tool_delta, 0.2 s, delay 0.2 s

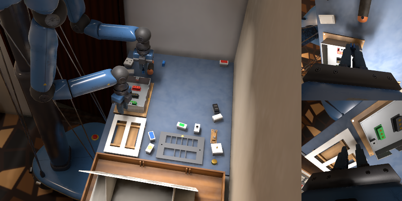R -131 1306 1095, 0 100 0, 51 0 86, 24. L -36 1291 1342, 0 100 0, 99 0 -16, 11. Base. Camera 2214, 0 75 66, 100 0 0

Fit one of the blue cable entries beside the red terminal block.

R500500500 L431535505500500502489 B500500500
